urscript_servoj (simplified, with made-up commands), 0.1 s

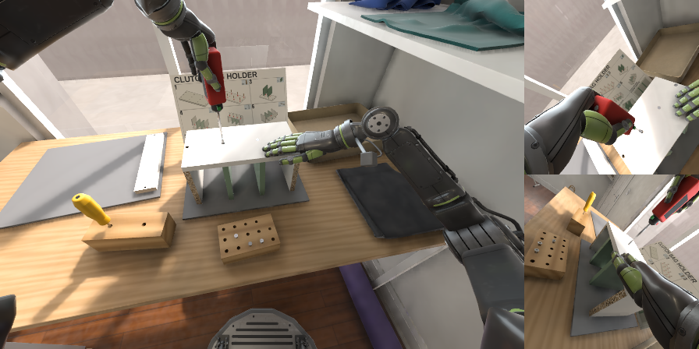R joints 52 39 -38 101 90 -74 -32, 480 -102 136, 7 22 -97, 23 94 23, 30, tips 55 104 74, 27 143 96, 4 155 100, -18 145 97, -40 123 85. L joints 116 34 -85 87 86 -81 43, 547 119 349, 2 -3 -100, -98 21 -3, 25, tips 41 -28 121, 15 -72 125, 2 -63 124, -12 -60 121, -28 -64 109. Torso joints 357. Base. Head 0 47. Camera 96 0 526, 68 0 -73, 0 -100 0
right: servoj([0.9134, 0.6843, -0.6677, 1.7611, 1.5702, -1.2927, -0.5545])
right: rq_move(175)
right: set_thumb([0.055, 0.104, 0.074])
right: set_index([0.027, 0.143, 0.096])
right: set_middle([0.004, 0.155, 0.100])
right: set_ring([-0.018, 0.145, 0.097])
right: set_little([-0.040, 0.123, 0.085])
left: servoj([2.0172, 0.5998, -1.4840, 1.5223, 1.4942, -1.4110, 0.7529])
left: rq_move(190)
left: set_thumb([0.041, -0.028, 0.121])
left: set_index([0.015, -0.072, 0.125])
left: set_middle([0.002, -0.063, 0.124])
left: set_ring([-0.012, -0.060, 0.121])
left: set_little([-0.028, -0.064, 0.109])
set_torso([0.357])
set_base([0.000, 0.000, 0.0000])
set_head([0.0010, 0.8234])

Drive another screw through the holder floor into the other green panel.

right: servoj([0.9470, 0.6638, -0.7330, 1.7328, 1.5212, -1.3632, -0.5298])
right: rq_move(215)
right: set_index([0.027, 0.132, 0.106])
right: set_middle([0.006, 0.125, 0.124])
right: set_ring([-0.018, 0.141, 0.101])
left: servoj([1.9983, 0.6023, -1.4886, 1.5268, 1.4927, -1.3937, 0.7347])
left: rq_move(229)
left: set_thumb([0.033, -0.068, 0.102])
left: set_index([0.019, -0.044, 0.116])
left: set_middle([0.003, -0.055, 0.120])
left: set_little([-0.027, -0.064, 0.109])
set_base([0.000, 0.000, 0.0001])
set_head([-0.0015, 0.8220])
